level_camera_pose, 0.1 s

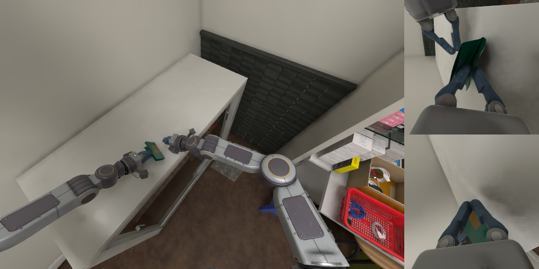R -164 555 282, -79 50 37, 45 87 -20, 0. L -227 559 223, 54 51 67, -33 86 -39, 1. Base. Head -6 60. Camera 1512, 0 87 50, 100 0 0
R459639320421550537545587480000 L443640306554551567467586461001 B500500500 E500500

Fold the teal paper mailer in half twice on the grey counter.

L443640306554551567467586461000 E499500
